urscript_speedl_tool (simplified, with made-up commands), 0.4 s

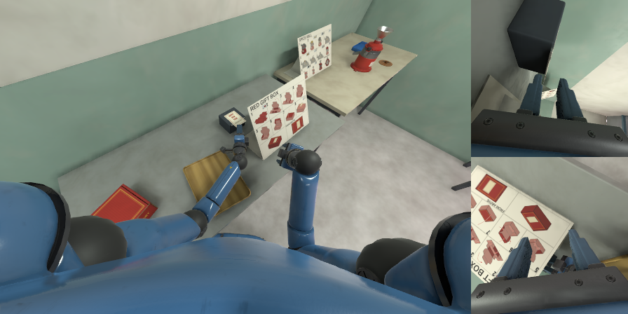R 208 572 381, -1 77 64, -33 60 -73, 60. L 23 643 591, 2 9 100, -7 -99 9, 26. Base. Camera 729, 0 84 54, 100 0 0

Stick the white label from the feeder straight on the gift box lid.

right: speedl(in_tool([0.000, 0.000, 0.000, 0.00, 0.00, 0.00]), a=5)
right: rq_move(91)
left: speedl(in_tool([-0.002, -0.018, 0.074, -0.19, -0.02, 0.16]), a=5)
left: rq_move(185)
set_base([0.000, 0.000, 0.000])
